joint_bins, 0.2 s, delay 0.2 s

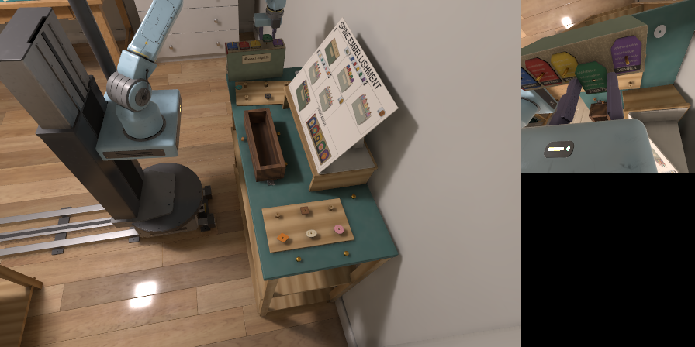R joints -55 49 -57 73 -107 -95 -67, 591 284 993, -1 8 -100, 100 9 -1, 41. Torso joints 458. Base. Camera 413 -837 1670, 8 55 -83, 99 -9 4

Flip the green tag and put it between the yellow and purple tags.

127 129 128 130 128 131 125 122 128 128 128 128
